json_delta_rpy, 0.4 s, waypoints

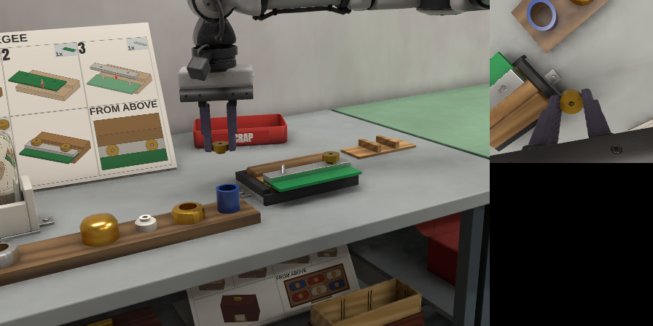R 636 376 889, 1 0 -100, 22 98 1, 27. Base. Camera -200 514 1128, 93 -20 -31, -22 -97 -5

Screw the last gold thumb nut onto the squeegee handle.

{"arm": {"position": {"x": -26.1, "y": -55.7, "z": 4.4}, "rotation": {"roll": -0.4, "pitch": 0.4, "yaw": 47.0}, "grip": 0.15}, "base": {"forward": -0.5, "left": 0.1, "turn_left": 0.0}}
